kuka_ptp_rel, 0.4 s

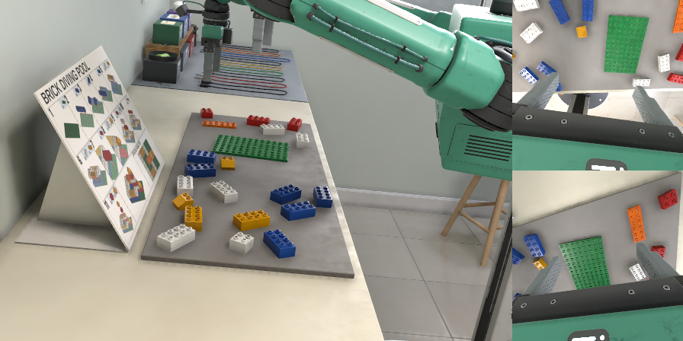R joints 99 27 -94 74 98 -92 38, 702 -162 185, -1 0 -100, 15 -99 0, 110. L joints 109 13 -87 89 -72 97 -100, 548 -34 297, 0 0 -100, 5 -100 0, 110. Torso joints 588. Base. Camera 239 1287 523, 20 -91 -37, -96 -25 10

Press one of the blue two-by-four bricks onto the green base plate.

R: PTP_REL {A1 -2.78, A2 -5.30, A3 -1.41, A4 2.06, A5 -1.54, A6 3.83, A7 7.20}
R: GRIP(66.7)
L: PTP_REL {A1 -3.23, A2 9.03, A3 -4.01, A4 15.40, A5 -3.31, A6 -6.06, A7 21.76}
L: GRIP(57.8)
SET_torso({t1 -1.0})
